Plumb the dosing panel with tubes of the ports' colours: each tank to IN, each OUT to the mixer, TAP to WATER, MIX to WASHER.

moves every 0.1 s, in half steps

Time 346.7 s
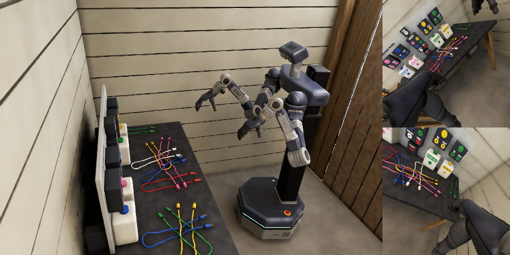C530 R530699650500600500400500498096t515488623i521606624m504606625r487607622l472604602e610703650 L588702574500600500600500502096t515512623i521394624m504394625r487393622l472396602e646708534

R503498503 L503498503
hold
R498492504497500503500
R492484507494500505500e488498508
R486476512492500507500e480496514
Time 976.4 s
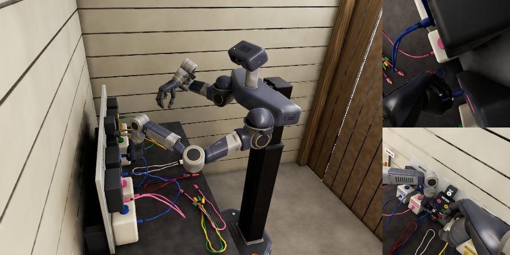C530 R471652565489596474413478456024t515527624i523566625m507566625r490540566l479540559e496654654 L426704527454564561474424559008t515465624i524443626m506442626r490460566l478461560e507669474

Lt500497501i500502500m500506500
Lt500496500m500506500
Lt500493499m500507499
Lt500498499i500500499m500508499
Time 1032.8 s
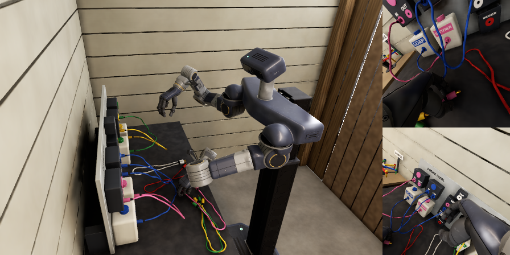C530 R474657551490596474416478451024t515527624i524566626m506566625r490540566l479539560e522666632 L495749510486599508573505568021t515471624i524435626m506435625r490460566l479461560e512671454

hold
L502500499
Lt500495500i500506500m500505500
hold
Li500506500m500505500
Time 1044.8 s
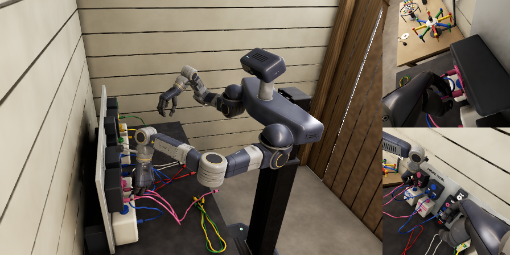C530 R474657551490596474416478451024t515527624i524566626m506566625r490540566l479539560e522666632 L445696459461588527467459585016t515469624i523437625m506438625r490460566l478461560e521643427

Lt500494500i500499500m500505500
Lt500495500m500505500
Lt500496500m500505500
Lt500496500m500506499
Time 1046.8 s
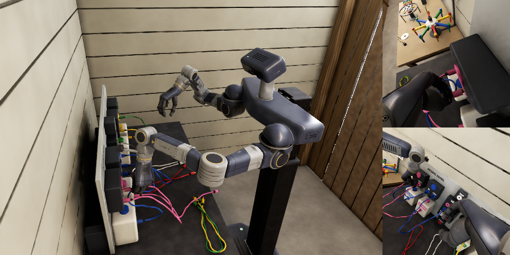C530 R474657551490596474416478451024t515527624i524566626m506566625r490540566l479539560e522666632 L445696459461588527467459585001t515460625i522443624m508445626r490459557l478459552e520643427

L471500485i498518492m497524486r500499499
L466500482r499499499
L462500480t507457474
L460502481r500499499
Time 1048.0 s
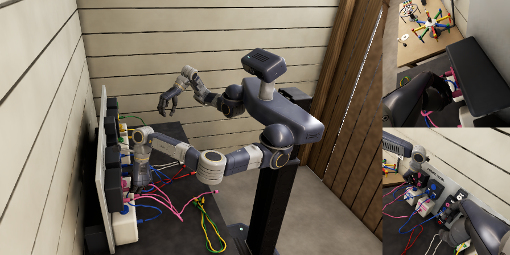C530 R473657551490596474416478451024t515527624i524566626m506566625r490540566l479539560e522666632 L444695458463589528467459585000t514459625i524444624m506446626r490457556l478458551e519643428

Lt502488494i498505499m500506496r500502506l500501503
Lt501509499i499493501m500491499r500503507l501503506
Lt501512500i500492501m499489500r500501507l501502507
Lt500512500i500491501m500489500
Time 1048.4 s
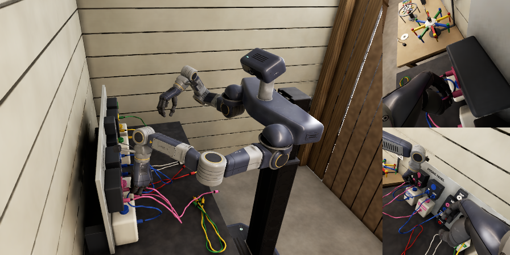C530 R473657551490596474416478451024t515527624i524566626m506566625r490540566l479539560e522666632 L444695458462588528467459585011t515465624i523439625m506439625r490460563l479461557e520643428

Lt500507501i500496501m500493500r500499503
Lt500501500i500499500r500500502
Li500501500
L508494501
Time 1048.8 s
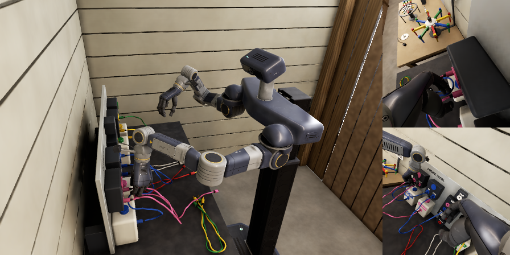C530 R474657551490596474416478451024t515527624i524566626m506566625r490540566l479539560e522666632 L444695458462588528467459585022t515471624i523435625m506432625r490460566l479461559e520643428

L516490500m500501500
L526484499m500502500
L534480497m500503500
L534480497m500503500
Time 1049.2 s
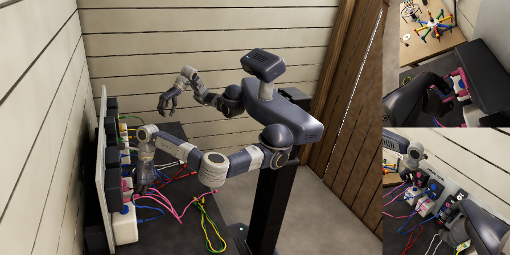C530 R474657551490596474416478451024t515527624i524566626m506566625r490540566l479539560e522666632 L448693458462588528467459585021t515471624i523436625m506433625r490460566l479461559e522642424

L527486498
L516492500
hold
hold
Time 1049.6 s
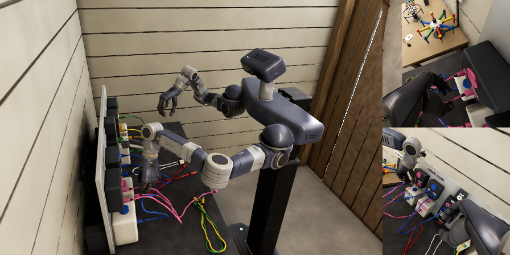C530 R474657551490596474416478451024t515527624i524566626m506566625r490540566l479539560e522666632 L452690458462588528467459585020t515471624i523436625m506436625r490460566l479461559e524641422

hold
hold
hold
hold
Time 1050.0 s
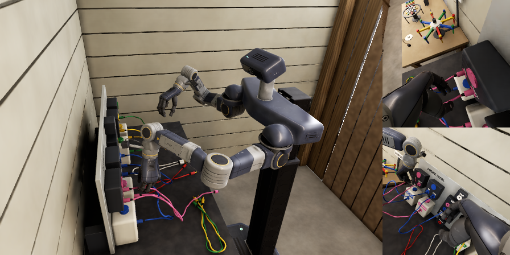C530 R474657551490596474416478451024t515527624i524566626m506566625r490540566l479539560e522666632 L452690458462588528467459585020t515471624i523436625m506436625r490460566l479461559e524641422

hold
hold
R507496486500502500500 L511494501499502498500
R511492470500504500500 L520490504499504498500e505490496
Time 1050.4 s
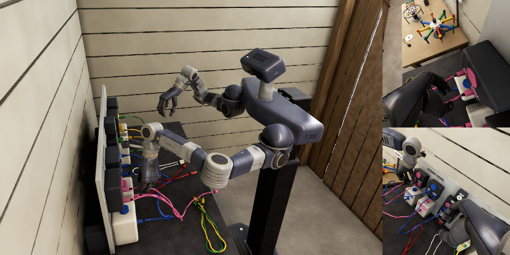C530 R474657550490596474415478451024t515527624i524566626m506566625r490540566l479539560e522665632 L453690459463589528467460585020t515471624i523436625m506436625r490460566l479461559e524641422

R517486449500504500500 L535482507496510498500e511480491
R522482431500504500500e456444477 L550474512495518497500t500501500i500499500m500499500
R523480425501504502500e453436472 L557468517490526495500
R521482432500504500500e457442468 L559466520488532495500
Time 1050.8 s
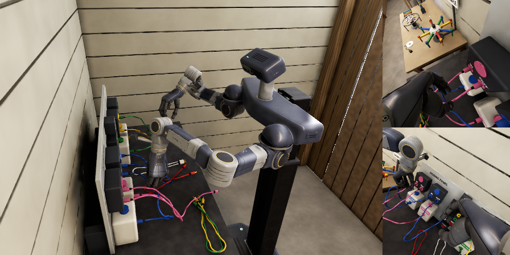C530 R477654539490596474414478454024t515527624i524566626m506566625r490540566l479539560e513654627 L460686461467590528475463590020t515471624i523436625m506435625r490460566l479461559e527636420

R516488454500504500500 L556464523488534495500
R510492475 L551466525488536495500i500499500
R505496490 L546468526487536498500
L543468526486534499500t500501500m500499500
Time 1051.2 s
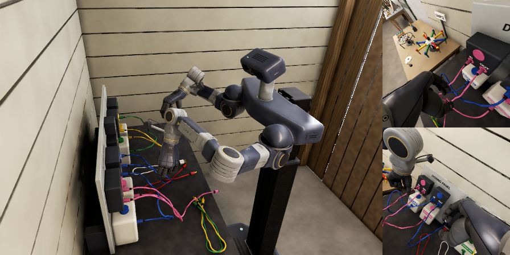C530 R479652530489596475413478455024t515527624i524566626m506566625r490540566l479539560e509648623 L473677467478594526503474597022t515471624i523434625m506435625r490460566l479461559e530630418

L539470524486534499500
L535470525486536499500e498496501
L531472524487536500500e493508504
L529474522487534500500e493508504
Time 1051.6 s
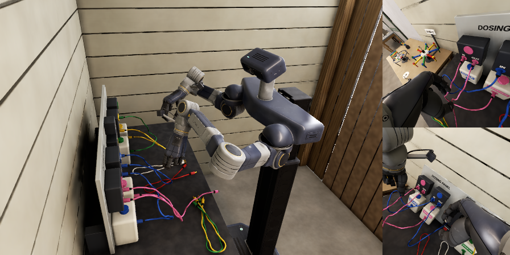C530 R479652530489596475413478455024t515527624i524566626m506566625r490540566l479539560e509648623 L481671472485597520528484595023t515472624i523434626m506434625r490460566l479461559e530628419

L527478522486534502500e493506504
L523478520487534503500e497500503
L521480519488534505500e500500500
L520482514488534505500e502502496
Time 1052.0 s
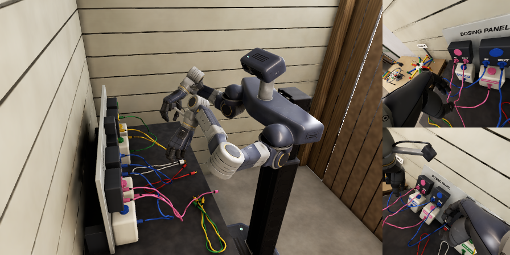C530 R479652530489596475413478455024t515527624i524566626m506566625r490540566l479539560e509648623 L486666476487598514552495585023t515472624i523434626m506434625r490460566l479461559e530629420

R503498497 L518488511488534505500e500510494
L512490508490530506500
L508492506494522505500
L507494505495514504500
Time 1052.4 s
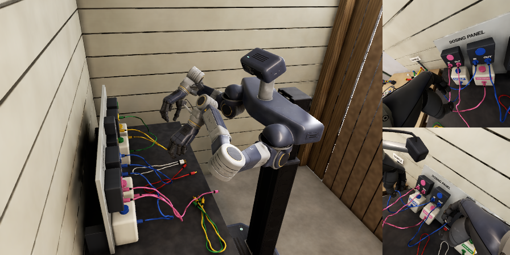C530 R479652530489596475413478455024t515527624i524566626m506566625r490540566l479539560e509648623 L488664478486599510570503571023t515472624i523434626m506434625r490460566l479461559e531630418

hold
hold
hold
hold
hold
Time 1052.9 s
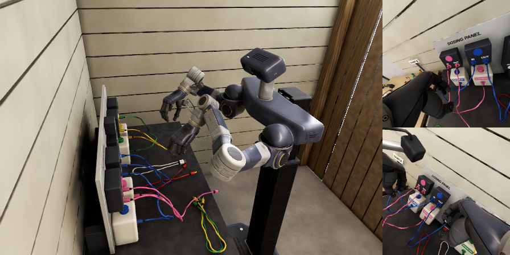C530 R479652530489596475413478455024t515527624i524566626m506566625r490540566l479539560e509648623 L488664479485599509572504570023t515472624i523434626m506434625r490460566l479461559e531629418

B495494500
B486484500
B476472500
L510494515498502501500 B469463500
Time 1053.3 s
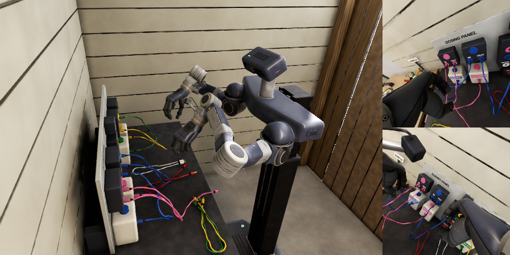C530 R484652538489596475413479455024t515527624i524566626m506566625r490540566l479539560e513648631 L493664487486598510572504570023t515472624i523434626m506434625r490460566l479461559e535629426

B464458500
B462456500
B463458501
B468463501
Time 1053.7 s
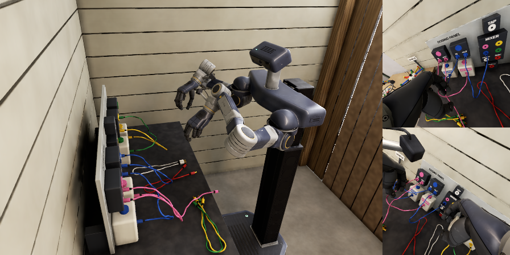C530 R495652561489596474413478455024t515527624i524566626m506566625r490540566l479539560e524648653 L504664509485599509572505569023t515472624i523434626m506434625r490460566l479461559e546629448

B475471500
B483481500
B493492500
hold
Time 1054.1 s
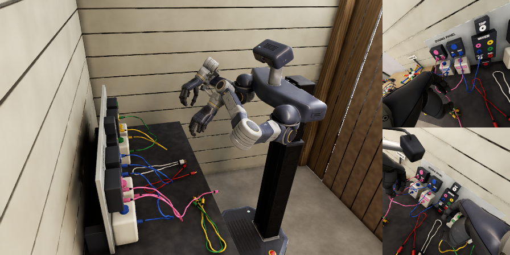C530 R500652571489596474413478455024t515527624i524566626m506566625r490540566l479539560e529648663 L510664520485598509572505569023t515472624i523434626m506434625r490460566l479461559e552630458

hold
hold
hold
hold
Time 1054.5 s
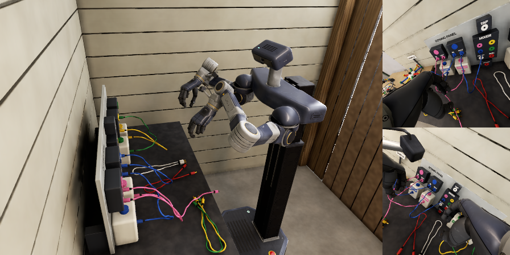C530 R499652570489596475413478455024t515527624i524566626m506566625r490540566l479539560e529648663 L509664518485598509572504569023t515472624i523434626m506434625r490460566l479461559e551630458

hold
L502500499
hold
hold
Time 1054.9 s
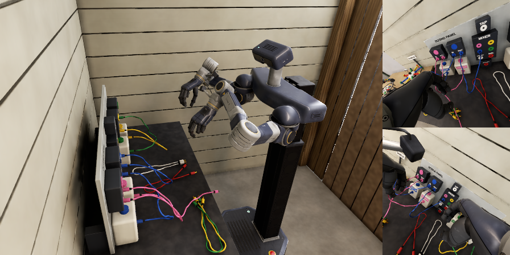C530 R500652570489596475413478455024t515527624i524566626m506566625r490540566l479539560e529648664 L509664519485599509572504569023t515472624i523434626m506434625r490460566l479461559e551630458

L503510497499506498500
L505522496496512498500
L500536487495520497500e521512472
L493548477493528495500e531518463
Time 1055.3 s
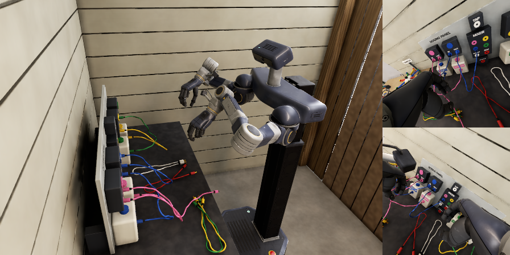C530 R500652570489596474413478455024t515527624i524566626m506566625r490540566l479539560e529648664 L508670517489599507580505560023t515472624i523434626m506434625r490460566l479461559e553632455

L489556465492534497500e539534453
L486560459492536497500
L485562455492536497500
L484564453490536498500
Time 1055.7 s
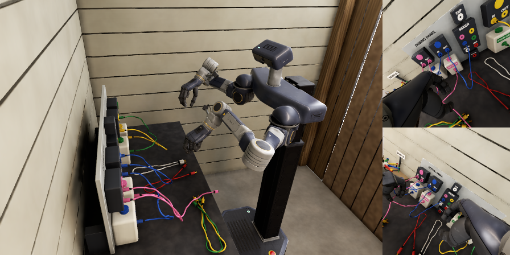C530 R500652570489596475413478455024t515527624i524566626m506566625r490540566l479539560e529648664 L505684508493600503593505536023t515472624i523434626m506434625r490460566l479461559e563641445

L485568455489536499500e553544463
L486570456489534499500e554540464
L490570461489534499500e551542470
L495570467489536499500e546542477
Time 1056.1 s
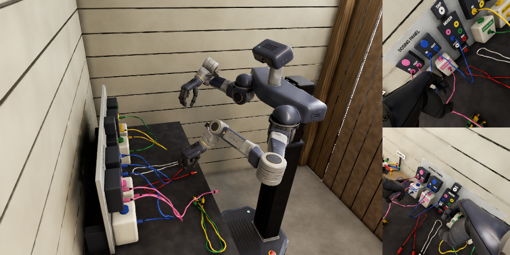C530 R500652570489596475413478455024t515527624i524566626m506566625r490540566l479539560e529648664 L502700498495600496599506509023t515472624i523434626m506434625r490460566l479461559e574650437

Re497502497 L502570475489536502500e543536482
L506568482490536503500e538532489
L513566491490536503500e535530491
L520564499490536503500e529524494
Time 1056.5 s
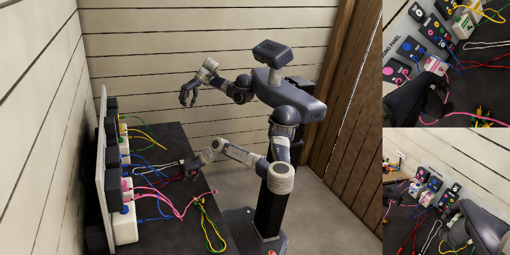C530 R500652570489596475413478455024t515527624i524566626m506566625r490540566l479539560e529648663 L503715495491599490598507481023t515472624i523434626m506434625r490460566l479461559e583658434

L526562509490536503500
L533560517490534503500
L536556524491534505500
L542554527491536505500
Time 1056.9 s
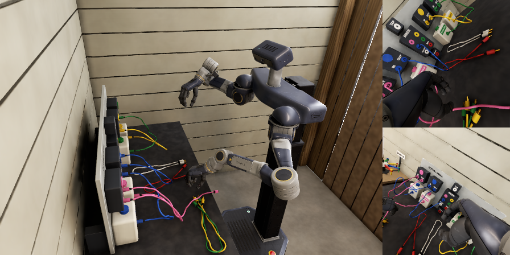C530 R500652570489596475413478455024t515527624i524566626m506566625r490540566l479539560e529648663 L510728499485598486589507455023t515472624i523434626m506434625r490460566l479461559e588663433

L549548532491536505500
L551544535492536507500
L553540534492536507500e518514500
L554534530492534507500e518508500
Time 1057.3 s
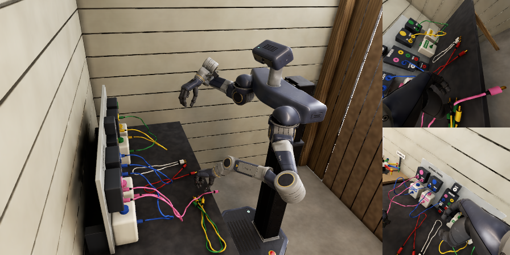C530 R500652570489596475413478455024t515527624i524566626m506566625r490540566l479539560e529648663 L519737505477596485575508434023t515472624i523434626m506434625r490460566l479461559e593668433

L553530525494528505500e523510499
L548524519497520505500e523512502
L534516513498510504500
L521508506498504501500
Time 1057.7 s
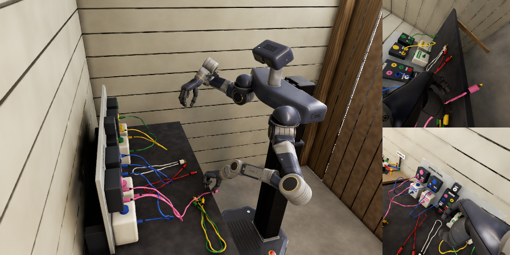C530 R500652570489596475413478455024t515527624i524566626m506566625r490540566l479539560e529648663 L529742510470594486563508423023t515472624i523434626m506434625r490460566l479461559e599671433

L510502502
hold
hold
hold
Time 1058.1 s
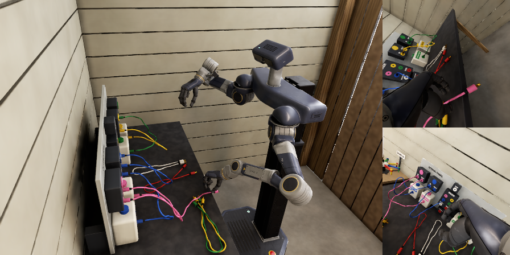C530 R500652570489596475413478455024t515527624i524566626m506566625r490540566l479539560e529648663 L530743510470594486563508423023t515472624i523434626m506434625r490460566l479461559e599671433

L508504503i500501500
L516510510
L524516516t501495499i500503499m500502499r500500499
L529518522t500498500i500501500m500502500r499500500
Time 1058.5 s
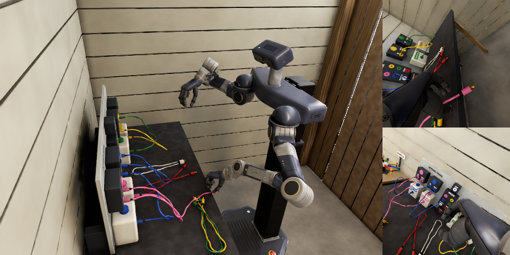C530 R500652570489596475413478455024t515527624i524566626m506566625r490540566l479539560e529648663 L533745512471594486563508423020t515470624i523436625m506435625r490460566l479461559e602675434

L532520525500502500500t500495499i500503499m500502499r500500499
L531522524t501490497i499506498m500505498r500500497l500499498
L523522517t500501501i500500501m500500501r500500501l500500501
L513520512t500498500i500501500m500501500r499500500l501500500
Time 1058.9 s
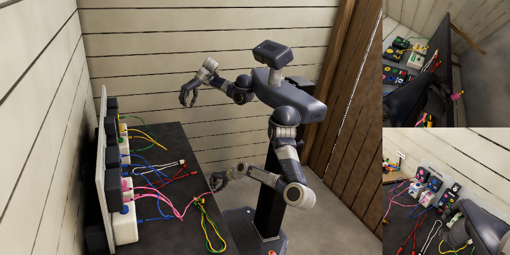C530 R500652570489596475413478455024t515527624i524566626m506566625r490540566l479539560e529648663 L538749517470594486562508422010t516464622i523440624m506438624r490460564l479461558e607684437

L504518505t501492498i500504499m500504499r500499498l500500498
L499516498t500504501i501498500m500499501r500500501l500500501
L499512498l500500501
L499508498r500500502
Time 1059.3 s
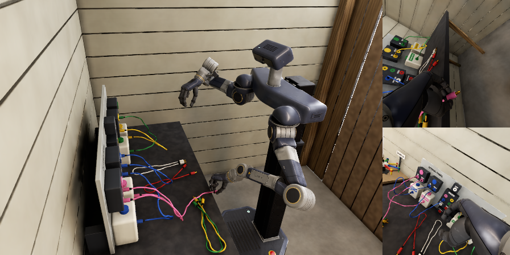C530 R500652570489596475413478455024t515527624i524566626m506566625r490540566l479539560e529648663 L538753517470594486562508422017t515469624i524437625m506437625r490460566l479461559e607686438

hold
hold
Lt500495500i500504500m500505500
Lt500494500
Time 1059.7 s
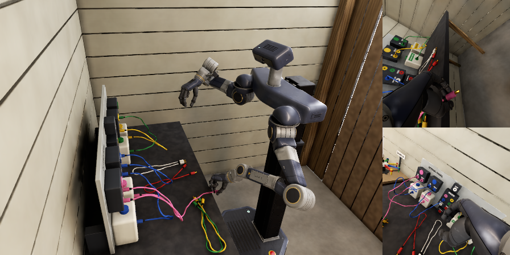C530 R500652570489596475413478455024t515527624i524566626m506566625r490540566l479539560e529648663 L538754517470594486562508422015t515468624i524438625m506439626r490460566l479461559e607686438

Li500505500m500506500
Lt499500500m500506500
Lt500492498i499503499m500504498
Lt501483494i498506497m500506496r500500497l500500498
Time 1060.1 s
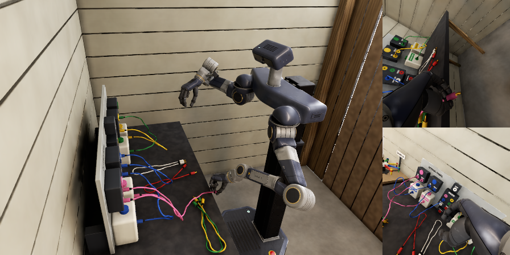C530 R500652570489596475413478455024t515527624i524566626m506566625r490540566l479539560e529648663 L538754517470594486562508422011t515468625i524441625m506443626r490460566l479461559e607686438

Lt502479492i498507497m499507495l501500497
L501494502t502481493r500500497
L501486502i499509498m499509496r500500497l501499497
L503472500t502482494i499510497r500500497
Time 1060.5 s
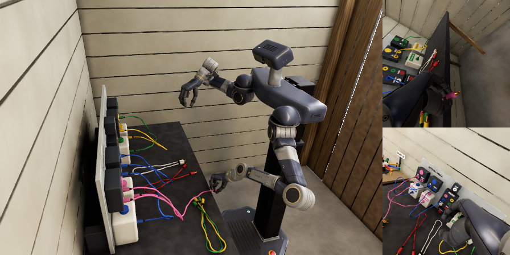C530 R500652570489596475413478455024t515527624i524566626m506566625r490540566l479539560e529648663 L538752517470594486562508422009t515464624i524440625m506442625r490460562l479461556e607685438

L503460500l500500498
L502448499m500510496r500500497l500500498
L500438500t502485495i498507498m500508497l500500498
L501426502r500499497l500499498
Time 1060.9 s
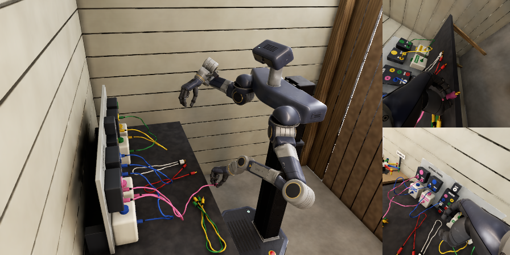C530 R500652570489596475413478455024t515527624i524566626m506566625r490540566l479539560e529648663 L538741517470594486562508422009t515465624i524440625m506442626r490460559l479460553e604679435

L503420500i498508498l500499498
L503428500
L501446502t501484494i499509497m499509496r500499499l500499499
L501470502t502482494
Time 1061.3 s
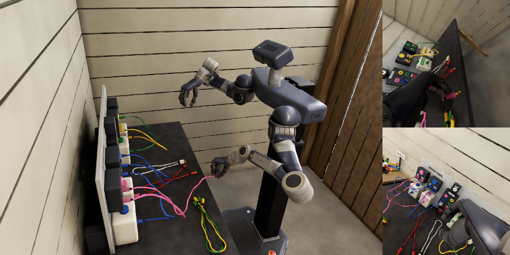C530 R500652570489596475413478455024t515527624i524566626m506566625r490540566l479539560e529648663 L538725517471595486562508422009t515465624i524440626m506442626r490459557l478459551e600667432

L502490499r499499499
Li498509497m500509496r499499499
Lt502484495i498508497m500508496
hold
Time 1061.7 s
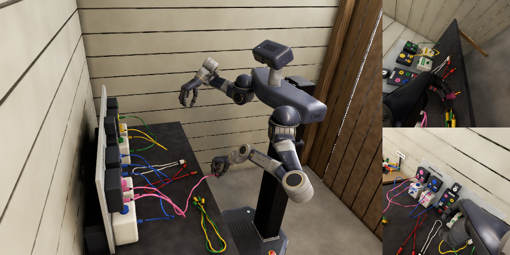C530 R500652570489596475413478455024t515527624i524566626m506566625r490540566l479539560e529648663 L538725517470594486562508422009t515465624i524440626m506442626r490458556l478458551e599666432

hold
L501500502
hold
L501500502
hold
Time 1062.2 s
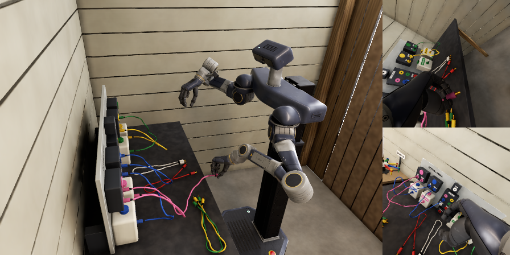C530 R500652570489596475413478455024t515527624i524566626m506566625r490540566l479539560e529648663 L538725517470594486562508422009t515465624i524440625m506442625r490458556l478458551e599667432

hold
hold
B505494500
B514485500
L498500504 B525475500
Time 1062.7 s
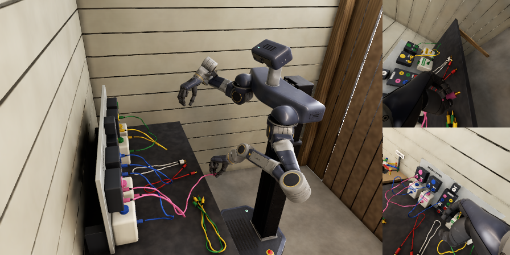C530 R497651572488596475413478455024t515527624i524566626m506566625r490540566l479539560e526648665 L534725519470594486562509422009t515465624i524440625m506442625r490458556l478458551e596667434

B533467500
B538460500
B541457500
B541458500
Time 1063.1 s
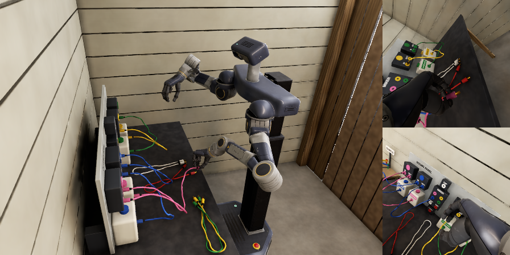C530 R473652586489596474413478455024t515527624i524566626m506566625r490540566l479539560e506648678 L512725533471595486562508422009t515465624i524440625m506442625r490458556l478458551e576667446

B538461500
B532466500
B525474500
B516484500
